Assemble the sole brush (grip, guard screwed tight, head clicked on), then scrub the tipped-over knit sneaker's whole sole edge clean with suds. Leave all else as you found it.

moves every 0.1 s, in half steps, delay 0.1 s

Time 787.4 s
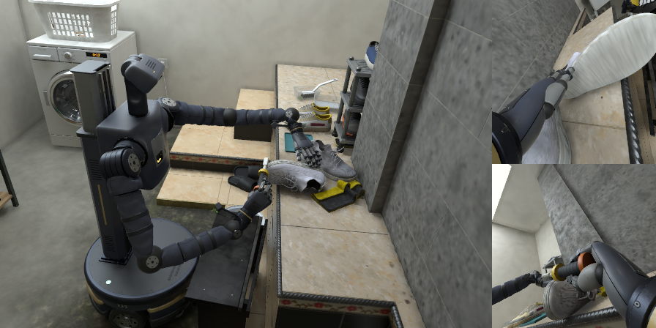C532 R529699540532483593556424467003t514533624i524561626m505542618r490543556l478542551e433736468 L573712598508598483458519589029t556396574i527356596m504347602r482355597l460377585e490688656

R554462502493486540500
R558468504493486540500 Li501516515
R564476506493488540500
R566484506493488540500
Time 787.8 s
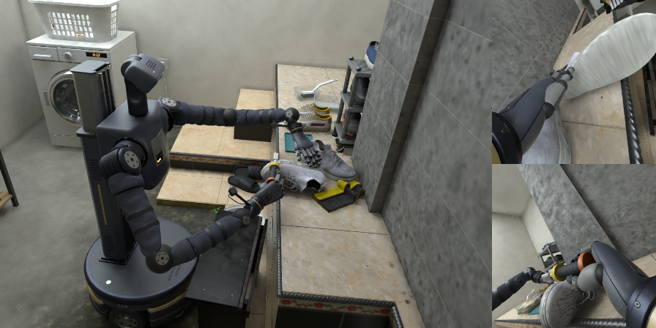C532 R541692541525496597579443477003t514533624i524562626m505542618r490543556l478542551e444724458 L573712598508598483458519589029t556396574i527356596m504347602r482355597l460377585e490688656

R568490508491486538500
R570494506491486536500 Li500516515
R570500506493490532500
R566508508495492526500t510533485i494469485m501499499
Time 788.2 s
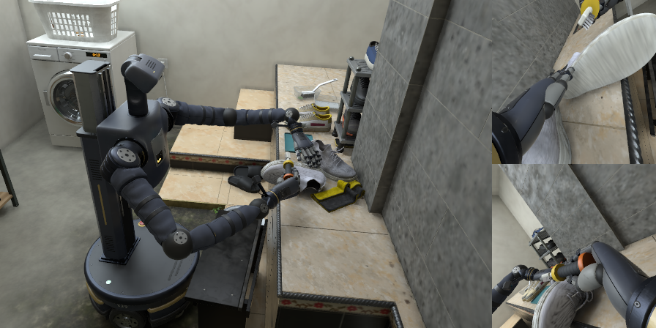C532 R555690543514507599593466489003t514533624i524562626m505542618r490543556l478542551e461701451 L573712598508598483458519589029t556396574i527356597m504347602r482355597l460377585e490688656

R560516512495490522500
R552520511495492518500 Li501516514
R532524511496496512500
R510528508
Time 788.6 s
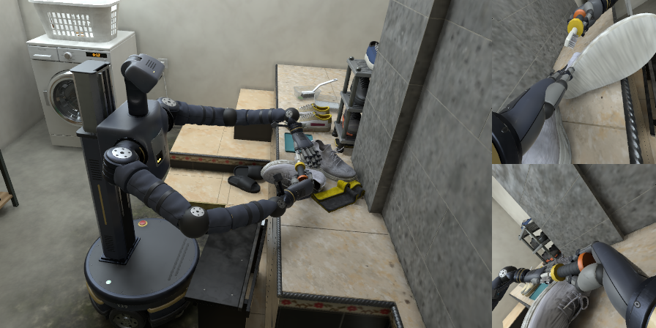C532 R566694545507511599598480496004t515533624i525561626m506543618r490543556l478542551e473684457 L573712598508598482458519589029t556396574i527356597m504347602r482355597l460377585e490688656

R498524506
R496520504
R492510502
R488502502500500498500
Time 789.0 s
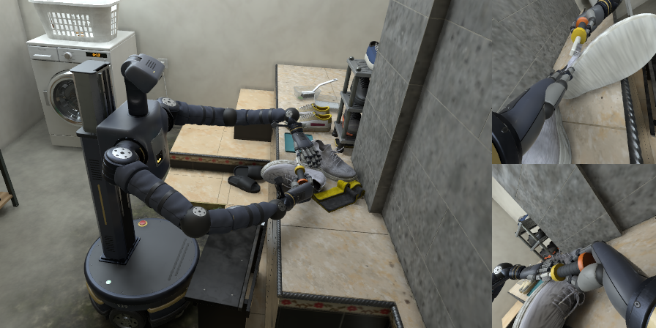C532 R566698546506512599598481496004t515533624i525561626m506543618r490543556l478542551e473685459 L573712598508598482458519589029t556396574i527357597m504347602r482355597l460377585e490688656

R492500500
hold
hold
R500494500t509531487i494472487m499500500
R500486500t509527489i494474488m499502501
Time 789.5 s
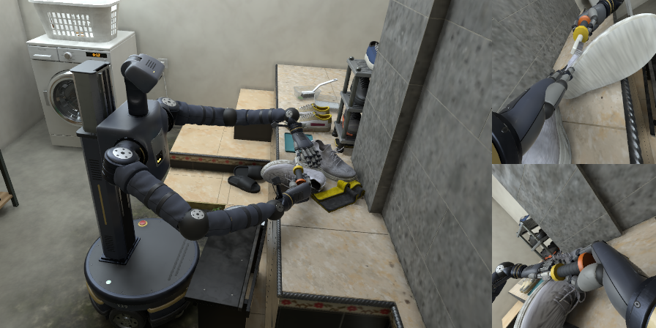C532 R564698546507512599598480496004t515533624i525561626m506543618r490543556l478542551e472686458 L573712598508598482458519589029t556396574i527357597m504347602r482355597l460377585e490688656

R502476498t509523491i495476490m500503501
R502472496t508521492i496477491m500503502
R502476496t507520493i495478491m500503501
R502480496498500498500t506519493i493479491m500502501
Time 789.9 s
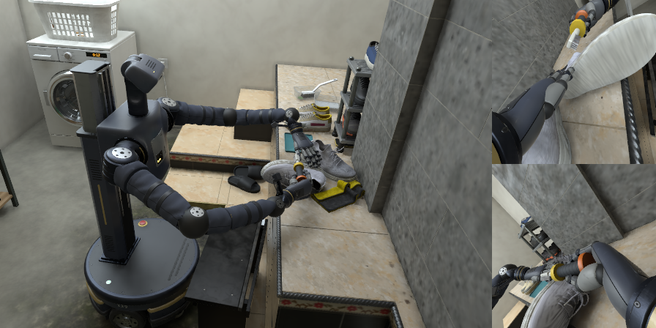C532 R564694546507512599598480496006t516532624i527561626m505545620r490543556l478542551e472683456 L573712598508598482458519589029t556396574i527357597m504347602r482355597l460377585e490688656

R502486494490500490500t506517495i492482493m500503501
R502488490483502480500
R502486486479504471500
R503486482475506467500t506519494
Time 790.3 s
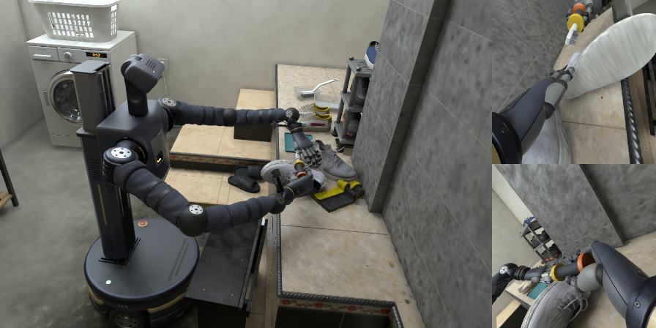C532 R564690544508518598596472497009t516531625i524561626m505548621r490543556l478542551e472680455 L573712598508598482458519589029t556396574i527357597m504347602r482355597l460377585e490688656

R503486480471506463500
R503486480467508461500
R503486478465510459500
R501484476463510457500
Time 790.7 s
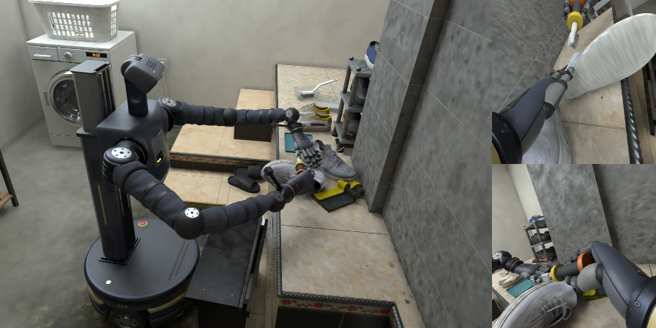C532 R565688539521535592584447501009t516531625i524561626m505549621r490543556l478542551e470681452 L573712598508598482458519589029t556396574i527357597m504347602r482355597l460377585e490688656

R501486476461510455500
R501490476457512455500
R499494474455514455500
R499494472453514455500
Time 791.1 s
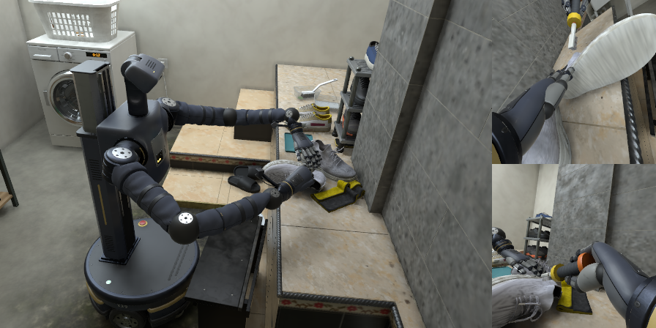C532 R566685533542549576562423515009t516531625i524561626m505549621r490543556l478542551e466682449 L573712598508598482458519589029t556396574i527357597m504347602r482355597l460377585e490688656

R499496472451516457500
R499496472451518457500
R497504474449518459500
R497510474447518460500 Li501515514
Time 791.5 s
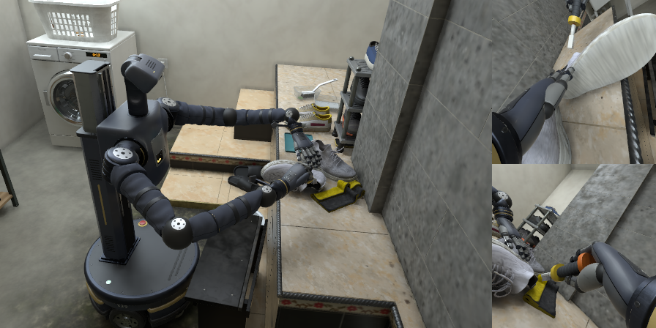C532 R566684526568553550538416539009t516531625i524561626m505549621r490543556l478542551e462684445 L573712598508598482458519589029t556396574i527357597m504347602r482355597l460377585e490688656

R499512476445518464500
R501514476445520466500e488484486
R501516478445520468500e492478488
R501520480447520470500e498472492
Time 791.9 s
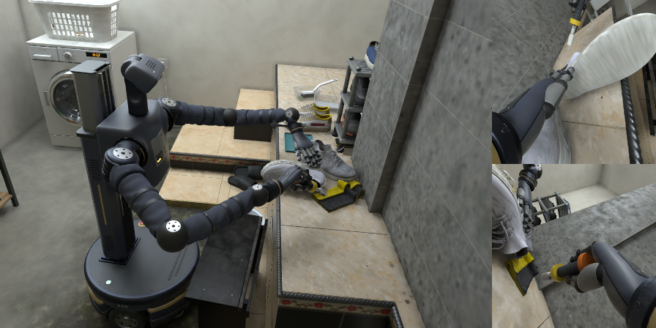C532 R566686519588545517522429567009t517531625i524561626m505549621r490543556l478542551e459683442 L573712598508598483458519589029t556396574i527356596m504347602r482355597l460377585e490688656

R500524484447518474500e504468496
R502528486447518478500
R502528488448518483500
R502526490452516485500t503519494 Li500516515
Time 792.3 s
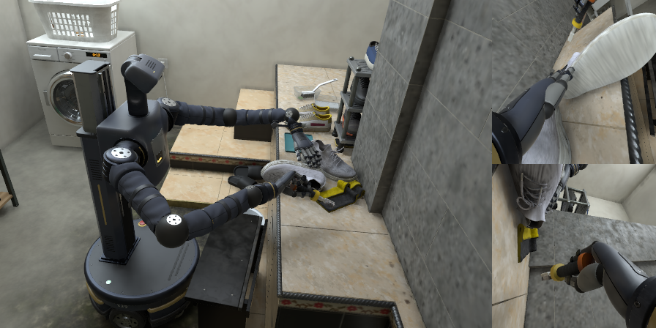C532 R567690514596526489522457588009t517531625i524561626m505549621r490543556l478542551e460678441 L573712598508598483458519589029t556396574i527356596m504347602r482355597l460377585e490688656

R504524490454514487500
R504524492458514491500
R504522494462512493500
R502522496468510495500
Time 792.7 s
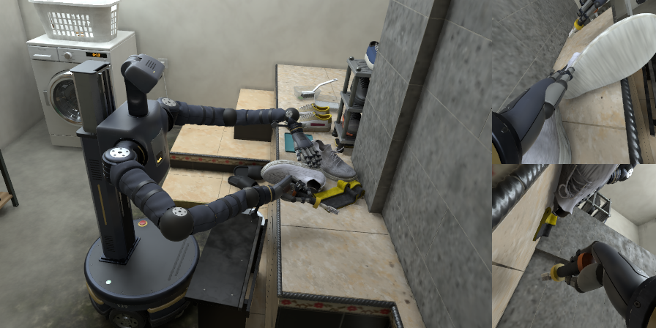C532 R567694511596509472529486595009t516531625i524561626m505549621r490543556l478542551e463673443 L573712598508598483458519589029t556396574i527356597m504347602r482355597l460377585e490688656

R502526498482506497500e512498512
R502534502494502500500e508508508
R502540500 Li501516514
R502544500
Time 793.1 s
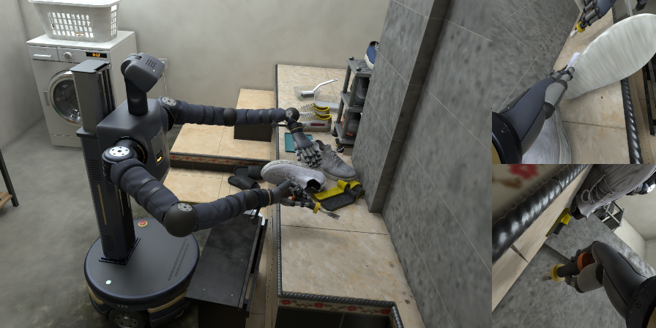C532 R567700510594501467533500594009t516531625i524561626m505549621r490543556l478542551e465672445 L573712598508598483458519589029t556396574i527356597m504347602r482355597l460377585e490688656

R502542502
R500544502
R500536500
R502528500
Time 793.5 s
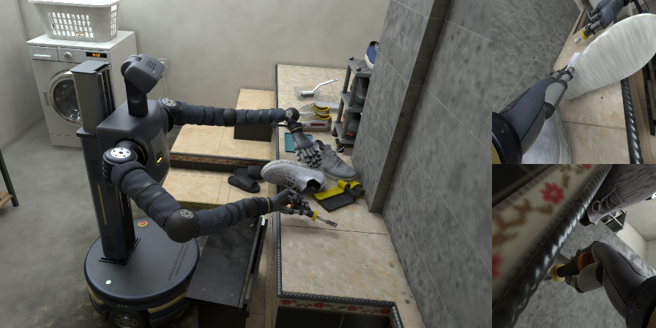C532 R567709510594502467533500594009t516531625i524561626m505549621r490543556l478542551e465679446 L573712598508598482458519589029t556396574i527357597m504347602r482355597l460377585e490688656

R502520500
R502516502
R502508502
hold
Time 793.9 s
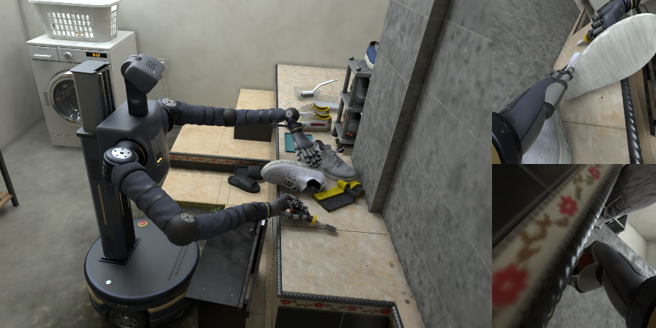C532 R567714510594502467533500594009t516531625i524561626m505549621r490543556l478542551e465682447 L573712598508598482458519589029t556396574i527357597m504347602r482355597l460377585e490688656

R500502500
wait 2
R502502500
Rt503514496i498486495
R502504500t501505499i499495499
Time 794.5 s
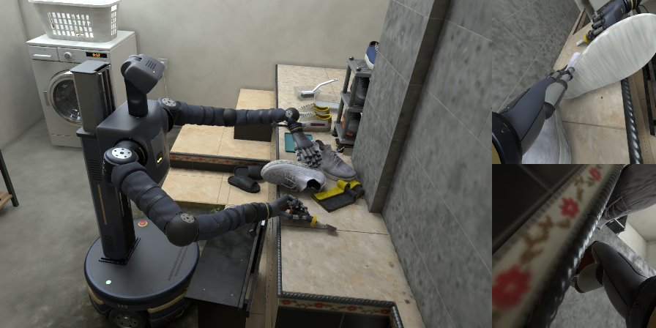C532 R567714510594501467533500594009t516531625i524561626m505549621r490543556l478542551e465683447 L573712598508598482458519589029t556396574i527357597m504347602r482355597l460377585e490688656

R502504502500500502500t500499500i500501500m500501500 Li501515513
R500506502t500498500i499502500m500502500
R500506502500500504500t500497499i499503499m500504500
R500508502502500504500t500496500i500504500m500505501 Li501515514
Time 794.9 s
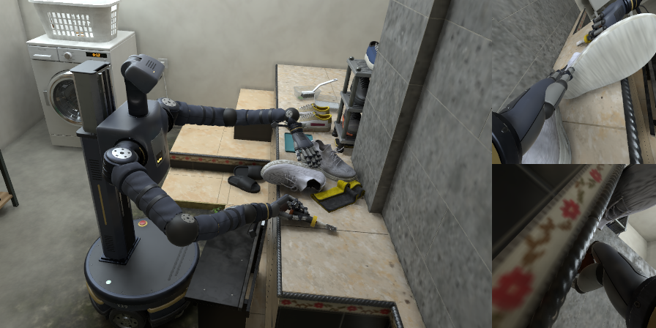C532 R567715510594502467533500594013t515529625i524563626m505550621r490543556l478542551e465683447 L573712598508598482458519589029t556396574i527357597m504347602r482355597l460377585e490688656

R500508502502500504500t500491500i500509500m500516503r500498504l501498503
R500510502502500504500t500494500m501516503r500499504l501497505e504492502
R500508504500500504500i500504499m501514502r500498507l501497505e504492502
R502508504500500504500t500500499m501507501l501499505e502498502
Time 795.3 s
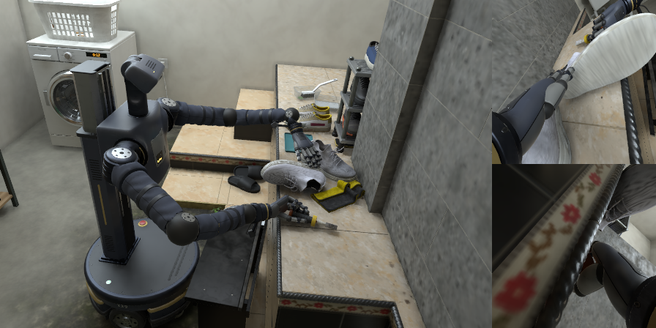C532 R567717511594505467533500594032t515521625i524571626m506566624r490542559l478540554e465682447 L573712598508598483458519589029t556396574i527356596m504347602r482355597l460377585e490688656

R500508502502500504500t500501500m500503501r500500503e502500502
R500508502502500504500r500500502l500500503
R500508502r500500502
R502506502500500502500
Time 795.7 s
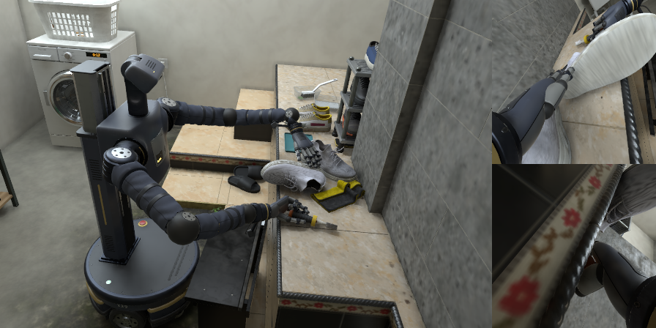C532 R567718511594508467533500594034t515522624i524571625m506571625r490541564l478539559e466682448 L573712598508598483458519589029t556396574i527356596m504347602r482355597l460377585e490688656

Rr500500502
R502504500500500502500
Li501516515
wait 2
Rt500505500i500495500m500495500
hold
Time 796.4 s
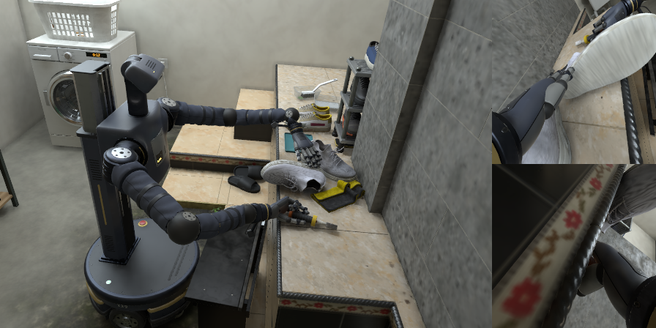C532 R567719511594509467533500594034t515522624i524571625m506571625r490541566l478539559e466682448 L573712598508598483458519589029t556396574i527356597m504347602r482355597l460377585e490688656

Rt500505500i500495500m500495500
Rt500505500i500495500m500495500
Ri500495500m500495500
Rt500502500i500495500m500495500
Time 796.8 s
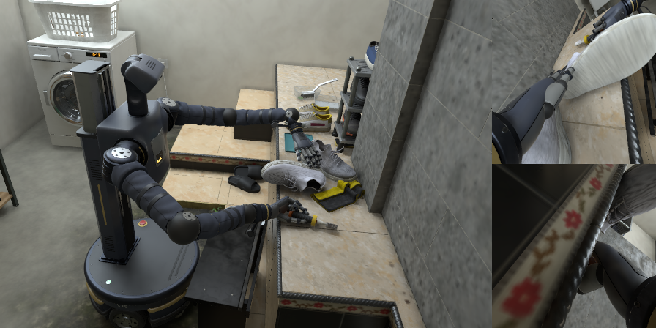C532 R567719511594509467533500594022t515528625i524565625m506565625r490541566l478539559e466682448 L573712598508598483458519589029t556396574i527356597m504347602r482355597l460377585e490688656

Rt500499500i500495500m501500500 Li501517515
Ri500497500
Rt501515496i499495498m500493497r500500499l501500499
Rt502529490i498490496m499487494r500500497l501500497
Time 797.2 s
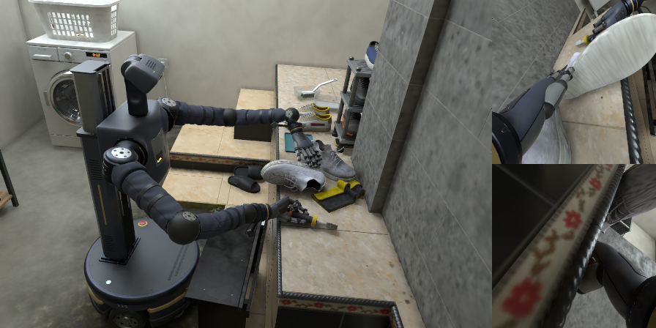C532 R567719511594509467533500594021t516526625i524560626m507564626r490541566l478539559e466682448 L573712598508598482458519589029t556396574i527357597m504347602r482355597l460377585e490688656

Li501516514
R500500502i498490496m499487495r500500497
Rr500500497l501501497
hold
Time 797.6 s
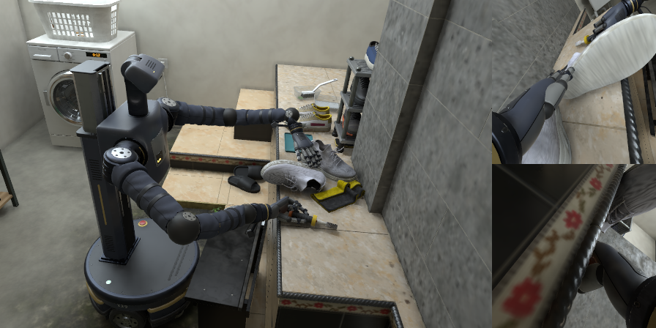C532 R567719511594510467533500594016t516530624i524560625m506562625r490540563l479539557e466682448 L573712598508598482458520589029t556396574i527357597m504347602r482355597l460377585e490688656

Rr500500497
Rr500501497l500500498
hold
R502492500 Li501515513
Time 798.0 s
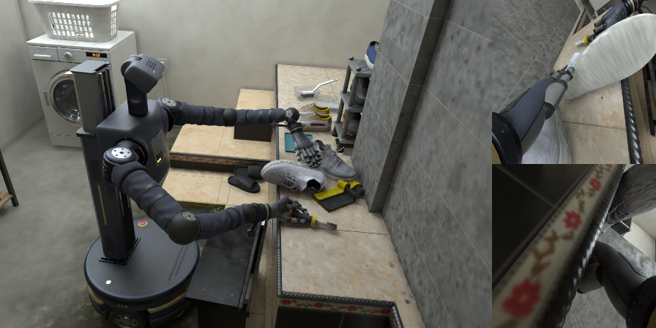C532 R566719511594509467533500594016t516530624i524560625m506562625r490541560l479540554e466682448 L573712598508598482458520589029t556396574i527357597m504347602r482355597l460377585e490688656

R502480500t501524491r500501498l500501498
R502462500
R500444502
R502444502506500504500t501528489i498488496m499485493r500501498l500501499
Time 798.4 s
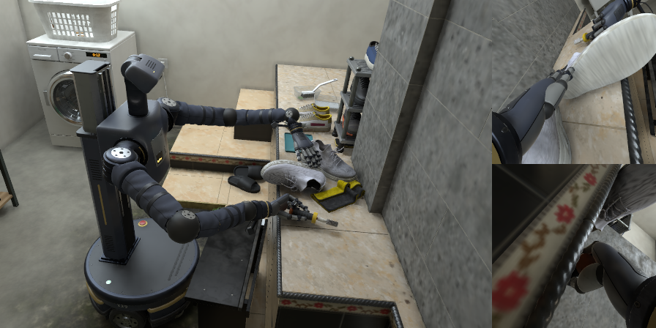C532 R567715511594509467533500594016t516530624i524560625m506562625r490542557l479541551e466679447 L573712598508598482458519589029t556396574i527357597m504347602r482355597l460377585e490688656

R502460502516498510500t502531487i497487495m499484492
R502470502524498517500t502534485i497485494m499482491e496466492 Li501515514
R502470502529496521500e494464492 Le500492502
R502466502533496523500e492466490
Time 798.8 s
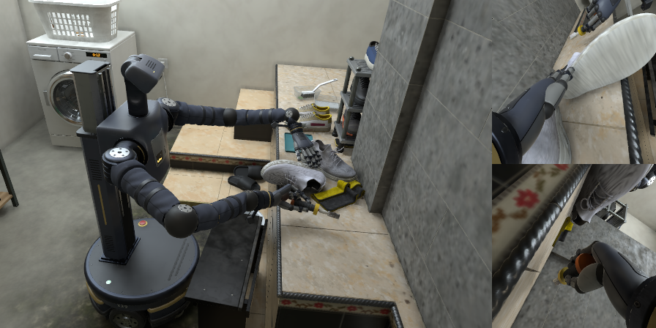C532 R567705512593520469533493594015t516531624i524559625m505562625r490543556l478542550e465672445 L573712598508598482458519589029t556396574i527357597m504347602r482355597l460377585e490688656

R502462500537498523500e490466492 Le500496498
R502462502539498525500
R504458502543498527500
R504458502545498531500
